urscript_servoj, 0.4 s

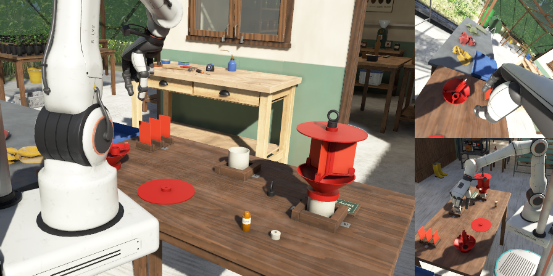R joints -35 3 110 25 58 -92, 408 401 1136, 0 2 -100, 1 100 2, 28, tips 22 32 177, 22 101 178, 9 62 105, -14 57 94, -30 56 85. Torso joints 577. Base. Camera -193 -709 1392, 60 74 -31, 78 -62 4
servoj([-0.6166, 0.0518, 1.9214, 0.4433, 1.0198, -1.6109])
rq_move(203)
set_thumb([0.022, 0.032, 0.177])
set_index([0.022, 0.101, 0.178])
set_middle([0.009, 0.062, 0.105])
set_ring([-0.014, 0.057, 0.094])
set_little([-0.030, 0.056, 0.085])
set_torso([0.577])
set_base([0.000, 0.000, 0.0000])

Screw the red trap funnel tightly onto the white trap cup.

servoj([-0.7554, 0.1891, 1.8062, 0.4917, 1.0487, -1.7264])
rq_move(204)
set_middle([0.009, 0.062, 0.106])
